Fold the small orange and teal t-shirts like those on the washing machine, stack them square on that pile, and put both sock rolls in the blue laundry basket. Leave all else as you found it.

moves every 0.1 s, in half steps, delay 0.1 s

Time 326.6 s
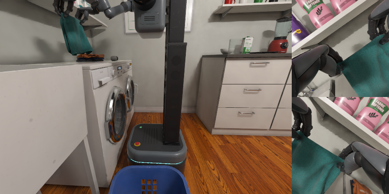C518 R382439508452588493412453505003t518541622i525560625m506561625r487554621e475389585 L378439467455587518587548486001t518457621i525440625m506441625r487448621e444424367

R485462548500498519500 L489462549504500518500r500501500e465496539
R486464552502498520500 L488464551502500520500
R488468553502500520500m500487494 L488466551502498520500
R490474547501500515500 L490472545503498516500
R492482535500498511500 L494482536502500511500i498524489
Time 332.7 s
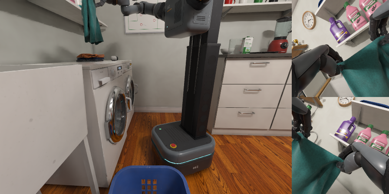C518 R425426469442574466431433473003t519541622i525560625m506561625r487553622e500396578 L439426431433574492572567520000t516457621i525440625m506440625r487448621e526425362

Rt503530484 B434496567
B437496561
Lm500513494 B440497556
B446497553
R497500503 B453497546
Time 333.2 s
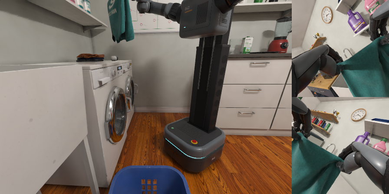C518 R463426448451573453440433457002t519541622i525560625m506560625r487553621e510396571 L486426414437574477565567537000t516457621i525441625m506440625r487448621e588425368

B460498540
R496502499 B468498530
L494502500 B477499521
B486499512
R493502502 L493502502
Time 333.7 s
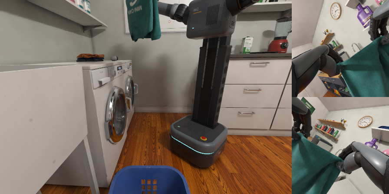C518 R485425441457573447446432450002t519541622i525560625m506560625r487553621e516396568 L511426410440574469559567544000t515457621i525441625m506440625r487448621e623425378

B500499497
B501499492
B500499486
B500499479
R502498505 B500499472
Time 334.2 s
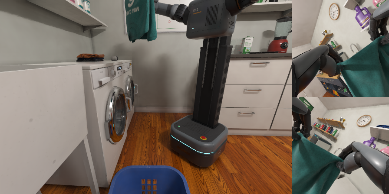C518 R482426447456574449444433452002t519541622i525560625m506560625r487553621e520396573 L507426415439574471561567542000t516457621i525441625m506440625r487448621e618425379

B500499465
B500499460
L497500501 B500499454
B500499449
R501498503 B500499444
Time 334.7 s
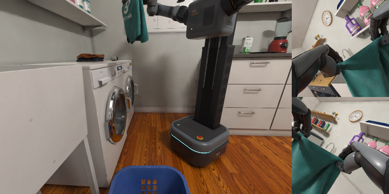C518 R475426467449574455437433461002t519541622i525560625m506560625r487553621e529396586 L495426432436574480567567533000t516457621i525441625m506440625r487448621e603425381

L501500503 B500499440
B499499435
B499499431
B500499427
L501498503 B500499424
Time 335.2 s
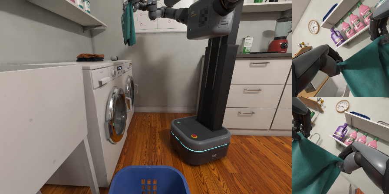C518 R471426505440574469430433477002t518541622i525560625m506560625r487553621e551396606 L482426466433574496573567516000t516457621i525441625m506440625r487448621e575425390

R501500503 B499499421
R501500503500502500500 B499499419
B499499416
B499499415
Rm500487494 L500500500500502500500 B499499414
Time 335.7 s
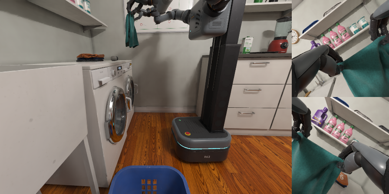C518 R478426552433574489426433499003t517542622i525560625m506561625r487553621e583396623 L477426511435574516574567494000t517457621i525440625m506440625r487448621e543425410

B499499414
L501498498 B499499413
B499499413
B499499415
B499499419
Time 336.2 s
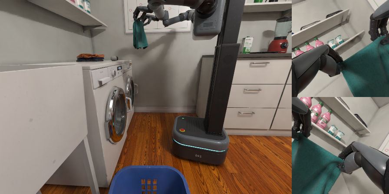C518 R500426596433574511430433523002t516542621i525560625m506561625r487553622e624396631 L486426558444574537568567470000t517457621i525440625m506441625r487448621e517425441

B499499421
B499498423
B499498425
B499498429
L501500498 B499498432
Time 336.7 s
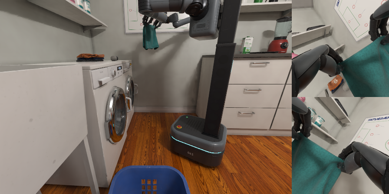C518 R532426629439574530439433542002t516542621i525560625m506561625r487553622e661396626 L508426596457574551556567451000t517457621i525440625m506440625r487448621e503425476

B499498437
Lt505472485 B499498441
R499498497 B499498445
B499498451
R498500499 L498500499 B499498457
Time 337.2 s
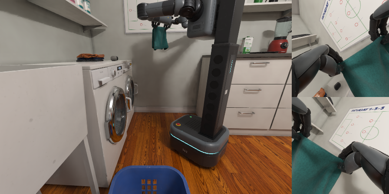C518 R563426647447574543451433555002t515542621i525559625m506562626r487553622e688396614 L532426620469574560544567440000t517456621i525440625m506440625r487448621e500425505

B500498463
B500498468
B499498475
R498500499 L499500497 B499498481
B499498486
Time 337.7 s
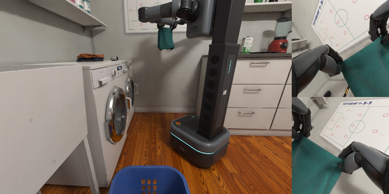C518 R581426653453574549458433561002t515542621i525559625m506562626r487553622e702396605 L546426631477574563536567435000t518456621i525440625m506441625r487448621e501425522

B499498493
R498500499 L498500499 B501498501
B507498509
B514498521
R497502503498498499500 L496502505500498500500 B522499538
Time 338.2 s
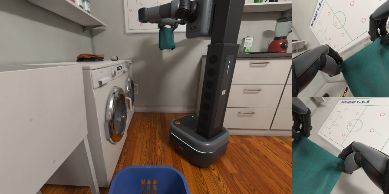C518 R583425655454573550459432561002t515542621i525559625m506562626r487553622e704396604 L548426634478574564535567434000t518456621i525440625m506441625r487448621e500425527

R494502504 L494502504 B531500554
L491502501 B538501566
R491500501 B545503575
R492502499 B551504582
R494500498 L496500499 B557506586
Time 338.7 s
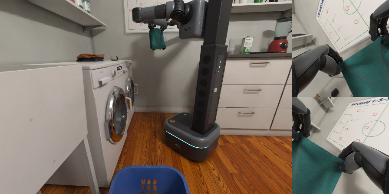C518 R547425663446574541449433554002t515542621i525559625m506562626r487553622e680396629 L516426636467574559546567441000t517456621i525440625m506441625r487448621e488425524

B561507588
B565507589
B567508588
L497500497 B568508588
B567508585
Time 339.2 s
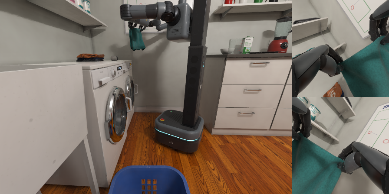C518 R481426659437574522435433536002t516542621i525559625m506562626r487553622e620396665 L460426624451574546561567458000t517456621i525440625m506441625r487448621e468425509

R502498494502500501500 B567508581
B564508577
B561507570
B555506561
R504496499 L504498499 B549505553
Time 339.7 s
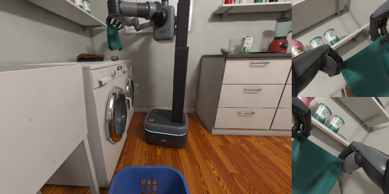C518 R419426635433574503427433514002t516542622i525559625m506561626r487553621e548396683 L410427595440574530571567478000t516456621i525441625m506441625r487448621e453425487

B543505547
B537504540
B529504530
R504498499 B522503518
R508498503 L506496502 B514503508
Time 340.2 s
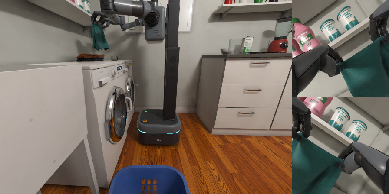C518 R387426612433574491426433501002t516542622i525559625m506561626r487553621e502396683 L385427572435574519574567491000t516456621i525441625m506440625r487448621e446425472

L507496505
R508496507
hold
R503498499
L497502497
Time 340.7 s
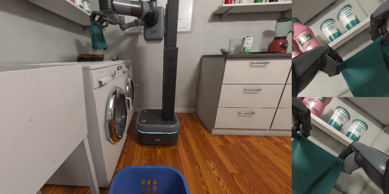C518 R387425614433574491426433502002t516542622i525559625m506561625r487553621e498396683 L384426573435574519574567491000t516456621i525441625m506440625r487448621e443425472

hold
hold
hold
hold
hold
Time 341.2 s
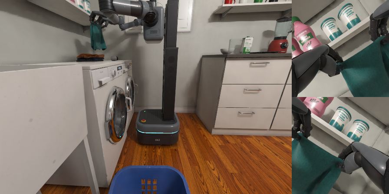C518 R386426613433574491426433501002t516542622i525559625m506561625r487553621e498396683 L384426572435574518574567491000t516456621i525441625m506440625r487448621e444425472

B500500500
hold
hold
hold
hold
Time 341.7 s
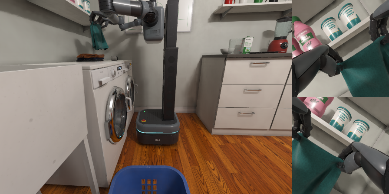C518 R386426613433574491426433501002t516542622i525559625m506561625r487553621e497396683 L384426572435574518574567491000t516456621i525441625m506440625r487448621e444425472

hold
hold
hold
hold
hold
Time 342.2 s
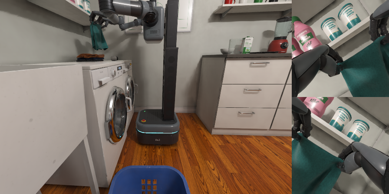C518 R386426613433574491426433501002t516542622i525559625m506561625r487553621e498396683 L384426572435574518574567491000t516456621i525441625m506440625r487448621e444425472

hold
hold
hold
hold
hold
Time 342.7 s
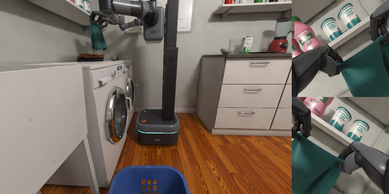C518 R386426613433574491426433501002t516542622i525559625m506561625r487553621e498396683 L384426572435574518574567491000t516456621i525441625m506440625r487448621e444425472

hold
hold
hold
hold
hold
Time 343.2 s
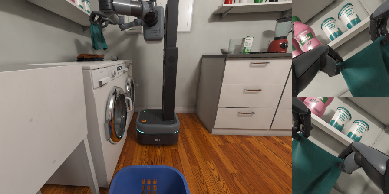C518 R386426613433574491426433501002t516542622i525559625m506561625r487553621e498396683 L384426572435574518574567491000t516456621i525441625m506440625r487448621e444425472

hold
hold
R495506507500502506500 L494506506502502507500
R489512513501502515500 L487514512501502515500
R481518519501502522500 L475520517503502522500
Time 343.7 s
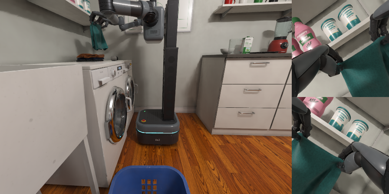C518 R385427614429570492430429501002t516542622i525559625m506561626r487553621e497397683 L382428573431570519570571491000t516456621i525441625m506440625r487448621e443427473

R473520522500502523500 L467520520504504525500
R463518521499502521500 L459518520503504520500
R454514518500500517500 L454514518502502518500e490512522
R448512516501500515500 L447510517503500516500
R443510516501500515500e458506487 L443508516503500516500
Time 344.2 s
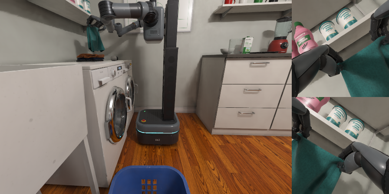C518 R375430619418557493443418502002t516542621i525559625m506561626r487553621e491400683 L372431578421557522556582492000t516456621i525441625m506440626r487449621e442432476

R440506515499500515500e455506484 L440508513502500513500
R441504511499500515500e454508482 L442506509502500513500
R442502507500500511500 L442502507502500511500
R442500507 L443500505
R444498508501500503500 L445498506
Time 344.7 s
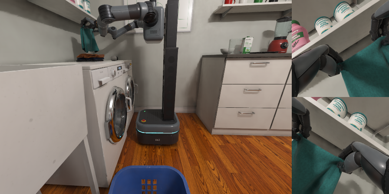C518 R358432622412548493452412502002t517542621i525559625m506562626r487553621e479403678 L355433582415547522547588493000t516456621i525441625m506440626r487449621e439435483

R447500507 L445496506e491494526
R445498506 L443496505e490490528
R443498505 L445498506e491494531
R443500505 L443498505e492498533
R443500505 L443498505e491494537
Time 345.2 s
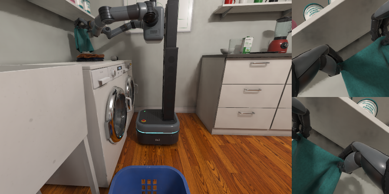C518 R343432624412547493453412501002t517542621i525559625m506562626r487553621e469405672 L340432584415547523547588493000t516456621i525441625m506440626r487449621e437434491

R443500505 L444498503
R444498503 L444498503
R444498503e467532474 L444498503
R446498504e470546477 L446498504
R454500505e474544478 L454496505
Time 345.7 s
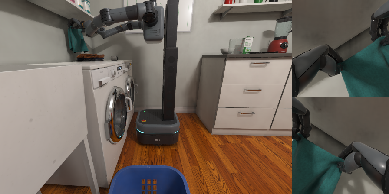C518 R325432625412547493452412501002t517542621i525559625m506562626r487553621e458414664 L322433585415547522547588493000t516456621i525441625m506440626r487449621e434433505

R467500503499500502500e478534479 L465498503
R483498500e488520487 L483496500
Re497510497
hold
hold
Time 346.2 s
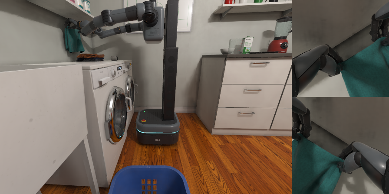C518 R320432626412547493453412502002t517542621i525559625m506562626r487553621e455419661 L318432585415547523547588493000t516456621i525441625m506440626r487449621e434433511

hold
hold
L500500500
hold
R502498501
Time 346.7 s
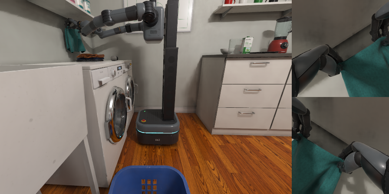C518 R320432626412547493453412502002t517542621i525559625m506562626r487553621e455419661 L318432585415547523547588493000t516456621i525441625m506440626r487449621e434433511

hold
hold
hold
R503512499 L502512501
R504526499501500498500e502522505 L504528499
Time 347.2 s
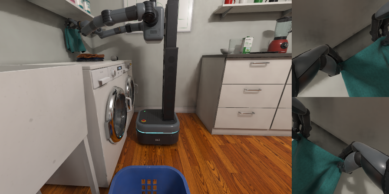C518 R321432626412547493453412502002t517542621i525559625m506562626r487553621e455419661 L318433585415547523547588493000t516456621i525441625m506440626r487449621e434433511

R508542501499500496500e505530510 L508542501501500498500
R513548500499500496500e507520511 L512546502499500496500
R523548500499500496500 L523548502498500493500
R532544501500500494500 L532546499499500491500
R539538499500500489500 L539538497499500491500e504512465
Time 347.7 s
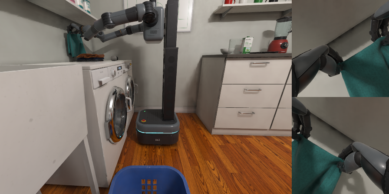C518 R325444626414550493449414502002t517542621i525559625m506562626r487553621e457424663 L322445586417551522550586493000t516456621i525441625m506440626r487449621e435437509

R543534498500500489500 L543534498500500489500e504506463
R543532498500500489500 L543532498498500489500
R545534499500500487500 L543534498498500487500
R543530498501500485500 L543532498498500487500
R543532498499500485500 L544530496498500487500
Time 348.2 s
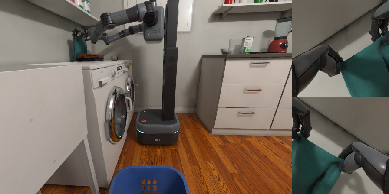C518 R336454626420559493440420502002t517542621i525559625m506562626r487553621e463423670 L333455585423560522559580492000t516456621i525441625m506440626r487449621e436441499

R546530497499498485500e520482516 L546530497496500486500
R546530497500498487500 L545530499496500486500
R546530497501500485500 L543532498497500484500
R545534499500500483500 L543534498497500484500e505500479
R543530498500500483500 L543532498497500484500e505498480
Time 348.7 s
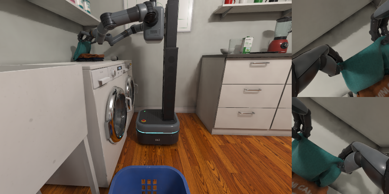C518 R350464625430571492429430503002t516542622i525559625m506561625r487553621e470418676 L347465584432571520571570490000t516456621i525441625m506440626r487449621e438443491

R544532496500500483500m500486494 L543530498499500485500e504500482
R541532498499500485500 L543532498497500484500
R541532498499500485500 L541534498497500484500
R541534498500500483500t505530484 L541534498498500482500
R541536498500500483500 L539536497498500482500
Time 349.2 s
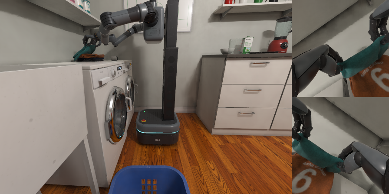C518 R361472624440580491420440503002t516542622i525559625m506561625r487552621e474416678 L358473584442579519579560489000t516456621i525441625m506440625r487449621e439444488

R539536497500500483500e508490503 L539536499497500484500m500513494
R539536499500500483500e508488503 L539536499497500484500
R530530498500500487500e506492502 L530530498498500487500
R523524500500500489500i498478490 L522522499497500490500
R513512500 L513512500498500493500
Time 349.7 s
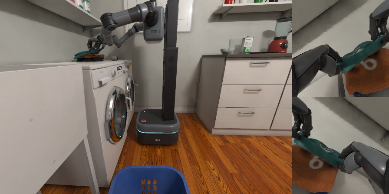C518 R371481624451587491413451503002t516541622i525559625m506561625r487552621e477414680 L367482583454587517586549488000t516456621i525441625m506440625r487449621e441446485

hold
hold
hold
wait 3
R514510496501500498500 L513512498
R529524495501500496500 L529524497501500498500
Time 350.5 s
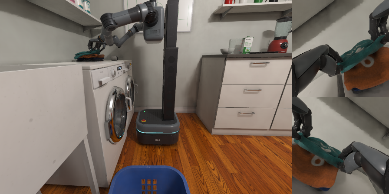C518 R373483623453588491412454504002t516541622i525559625m506561625r487552621e478414680 L370484583456588517588547487000t516456621i525441625m506440625r487449621e441447485

R535530496 L534530495499500497500e508512488
R531526496 L530526494e506506489
R518518498 L518518496
R506506500
R501502498499498497500
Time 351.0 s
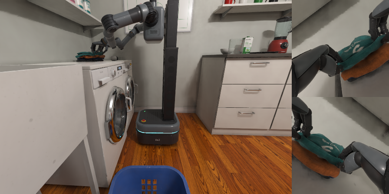C518 R379489623454588492411454503002t516541622i525559625m506561625r487552621e479416681 L376490582456588517588546487000t516456621i525441625m506440625r487449621e443449483

R500500500
R500498500500500500500
hold
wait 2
Rt505529485i498479491 Lt506473486i498522490
Rt503519492i499485494m500490496r500501500 L502500501t504483493i499516494m500509496r500498500
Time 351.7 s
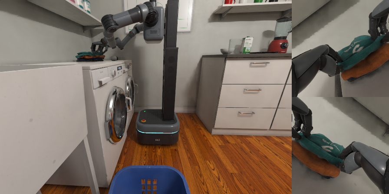C518 R379489623455589491411455503002t516541622i525559625m506560625r487552621e480416681 L376490582457589517588546487000t516457621i525441625m506441625r487448621e443449483

Rt501501499i500496498m500497498r499506500 Lt502501500i500504498m500502498r499493500
R502500501t501493501i500501499m500500499r499508500 Lt501509502i500499499m500499499r499491500
Rt501492501 Lt501510502
Ri500501500 Lt501508501i500498500
Rt500493501i500505500m500503500r500504500 Lt501508501i500496501m500497500r500496500
Rt500496500i500504500 L503500499t500504500
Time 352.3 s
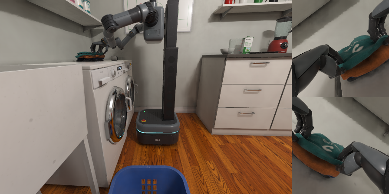C518 R379489623455589491411455503012t517532623i525560624m506561624r486560621e480416681 L376490582457589517588545487012t517468623i525440624m506439624r486439621e443449483

R503500499t500498500r500503500 Lt500501500
Li500499500
Rt500498500i500503500m500504500r500504500 L500498500t500503500i500496500m500496500r500496500
R502498501 L502498501
R508496501t500495500i500505500m500505500r500505500 L509496499
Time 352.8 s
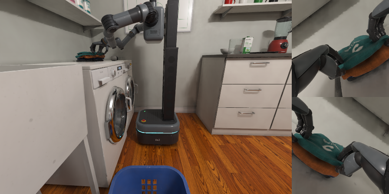C518 R379489623455589491411455503021t517528623i525566624m506566624r486566621e480416681 L376490582457589517588545487022t517472624i525434625m506434624r486434621e443449483

R522488497i500504500m500504500r500504500 L522490497t500504500i500496500m500496500r500496500
R533480497t500496500i500504500m500504500r500504500 L533480497501500498500
R535474497499500497500t500495500i500505500m500505500r500505500 L537474498t500506500i501494500m500494500r499494500
R535472497500500494500 L535472497499500496500t500503500i500498500m500497500r500497500
R532472499501500492500t500494500i501506500m500505500r499506500 L530472498498500493500t500507500i501494500m500494500r499494500e496480492
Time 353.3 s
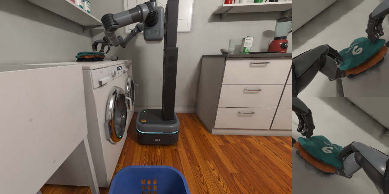C518 R386484622456589491410456503033t517522623i526572624m506572624r485572621e485414683 L383485581458589517589545487033t517477624i526429625m506429625r485428621e444448481

R532470501499500491500i500504500r500503500 L532468501497500490500t500503500i500498500m500498500r500498500
R532468501499500491500t500493500i501506500m500506500r499506500 L534468501498500489500t500507500i501493500m500493500r499493500
R535466504500500489500t500496500i500503500m500503500r500503500 L535466504498500489500t500502500i500498500m500498500r500498500
R536464506500500489500t500493500i501506500m500507500r499507500 L536466506500500489500t500507500i501493500m500493500r499493500
R533466508500500489500t500497500i500503500m500503500r500503500 L535466510499500491500t500502500i500498500m500498500r500498500
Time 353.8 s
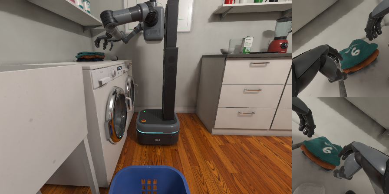C518 R396476623464593491407464504048t517515623i526579624m506579624r485579621e494408685 L392476582466593516592536487045t517484624i526423625m506422625r485422621e443444480

R527474507501500492500t500495500i501506500m500506500r500505500 L529474508498500493500t500507500i501493500m500493500r499493500
R520482505500500494500 L519480507498500493500
R508492503t500497500
Rm500501500 Lr500499500
L500500500
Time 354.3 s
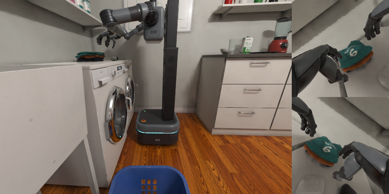C518 R401471624469595490405469504060t517509623i527585624m506585624r484584621e502405686 L398471583471595515594531486060t517491624i527415625m506415625r484415621e441442481

hold
R502498507t500498500i500501500m500501500r500502500 L502500505t500502500i500498500m500498500r500498500e497492503
R502498524499502497500 L507500515501496496500
R504502544496504492500t500496500i500503500m500504500r500504500 L513500528503494492500t500504500i500496500m500496500r500496500
R504504561493506489500i500503500r500504500 L518502540505492491500
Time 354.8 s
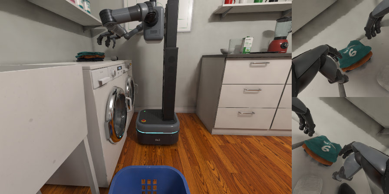C518 R401471627470595490404471505062t517507623i527586624m506586624r484586621e504405687 L399471585473595515595529488063t517493624i527414625m506413625r484413621e440441483

R503504569493508489500t500497500i500503500m500503500 L519504547506490489500t500504500i500496500m500496500r500496500
R503506569493508489500t500496500i500504500m500504500r500504500 L519506547505488487500t500504500i500496500m500496500r500496500
R503510563491508488500m500503500 L518508545505488487500t500505500i500496500m500496500r500496500
R502512554491508488500t500494500i500505500m500505500r500505500 L518510540507490487500t500505500i500496500m500496500r500496500
R502514549494508487500t500497500i500503500m500503500r500502500 L516512538507490487500t500505500i500496500m500496500r500496500e497508544
